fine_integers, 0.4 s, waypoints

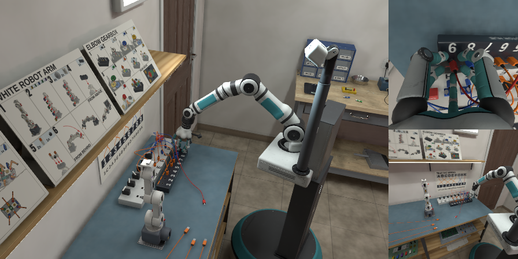R 674 216 68, 12 18 -98, 53 82 22, 38, tips 0 -29 147, 27 -8 147, 15 17 144, -17 24 147, -27 -9 147. Base. Camera -298 1647 1289, 44 -72 -53, -84 -55 5
67359,21562,6850,8608,29364,3239,3830,0,-2937,14686,2656,-846,14653,1530,1732,14437,-1680,2360,14671,-2666,-853,14672,0,0,0

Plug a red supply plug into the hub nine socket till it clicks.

67469,21797,7114,8648,29332,3328,2882,0,-2165,14689,2062,-718,14658,1198,1644,14665,-1302,1801,14679,-2050,-616,14679,8,-4,4
